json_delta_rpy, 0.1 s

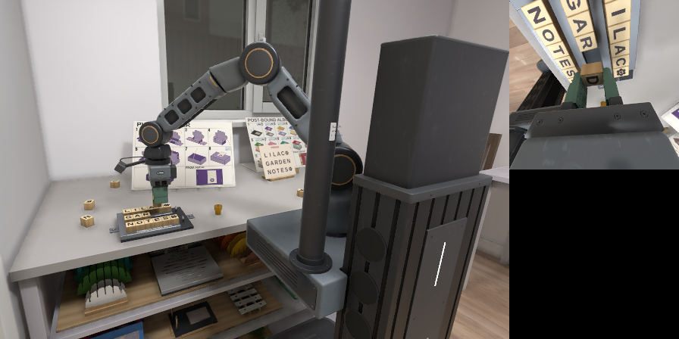R 353 392 821, -1 0 -100, 100 -7 -1, 28. Base. Camera -454 525 1119, 85 -47 -26, -48 -88 3

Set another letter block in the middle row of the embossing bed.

{"arm": {"position": {"x": -0.1, "y": 1.3, "z": -3.4}, "rotation": {"roll": 0.0, "pitch": 0.0, "yaw": 0.7}, "grip": 0.25}}
